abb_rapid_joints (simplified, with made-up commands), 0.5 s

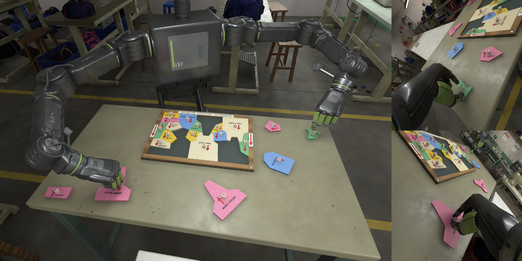R joints 84 58 -89 65 -53 80 94, 508 -354 27, 1 2 -100, 4 100 2, 1, tips 15 33 124, 16 56 126, 6 44 69, -10 40 61, -21 40 55. L joints 84 77 -86 87 120 -62 -55, 473 390 49, 2 -3 -100, -55 83 -4, 15, tips 15 -26 125, 15 -68 126, 6 -44 74, -10 -40 66, -22 -39 59. Torso joints 306. Base. Camera 950 -190 608, -71 17 -69, 26 96 -3
T_ROB_R: MoveAbsJ [84.5,58.0,-89.4,64.8,-52.9,80.1,93.9], v10, fine, tool0;
T_ROB_R: g_MoveTo 1.3;
T_ROB_R: Set_thumb [14.6,33.4,124.3];
T_ROB_R: Set_index [16.0,55.8,126.1];
T_ROB_R: Set_middle [6.2,43.7,68.6];
T_ROB_R: Set_ring [-10.1,40.4,60.9];
T_ROB_R: Set_little [-21.5,39.6,55.0];
T_ROB_L: MoveAbsJ [83.5,76.8,-86.3,86.9,120.0,-61.9,-55.3], v10, fine, tool0;
T_ROB_L: g_MoveTo 14.7;
T_ROB_L: Set_thumb [15.4,-26.0,124.6];
T_ROB_L: Set_index [15.4,-67.6,125.7];
T_ROB_L: Set_middle [5.8,-43.8,74.5];
T_ROB_L: Set_ring [-10.0,-39.7,65.7];
T_ROB_L: Set_little [-21.5,-38.5,59.3];
Set_torso [306.2];
Set_base [0.0,0.0,0.0];

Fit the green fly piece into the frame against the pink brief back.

T_ROB_R: MoveAbsJ [89.0,56.5,-88.5,77.1,-55.3,75.9,108.9], v200, fine, tool0;
T_ROB_R: g_MoveTo 0.0;
T_ROB_R: Set_thumb [15.9,40.8,121.9];
T_ROB_R: Set_index [17.0,47.6,122.8];
T_ROB_R: Set_middle [6.3,43.7,65.1];
T_ROB_R: Set_ring [-10.1,41.7,57.6];
T_ROB_R: Set_little [-20.7,41.0,52.7];
T_ROB_L: g_MoveTo 14.4;
T_ROB_L: Set_thumb [15.1,-25.7,124.6];
T_ROB_L: Set_index [15.3,-67.3,125.7];
T_ROB_L: Set_middle [5.7,-44.0,74.6];
T_ROB_L: Set_little [-21.3,-38.6,59.5];
Set_base [0.0,0.1,0.0];
